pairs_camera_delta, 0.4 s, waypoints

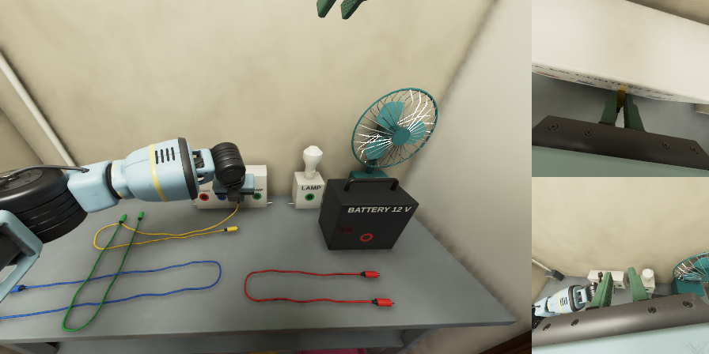R 95 -229 234, -27 -1 96, 95 -17 26, 28. L -90 68 587, -1 48 87, 100 -1 2, 13. Base. Camera 1292, 0 -84 -54

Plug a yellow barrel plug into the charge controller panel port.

R: position x=+0 y=-1 z=+3 rotation rx=-0.1 ry=+0.0 rz=+0.0 | L: position x=+0 y=-3 z=+2 rotation rx=+1.8 ry=+0.0 rz=-0.3 grip=-13 | base forward=+0 left=+0 turn_left=+0.0
